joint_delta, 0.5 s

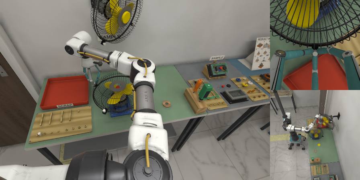R joints 91 11 -86 76 88 -97 -59, 648 11 955, -3 -7 -100, -55 83 -4, 8, tips 0 -10 198, 9 6 198, -9 5 199. Torso joints 346. Base. Camera -39 -154 1601, 69 -10 -72, -9 -99 6

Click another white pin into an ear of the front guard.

R510509497511514498503499t500515495i482488492m520489491 T501 B500500500
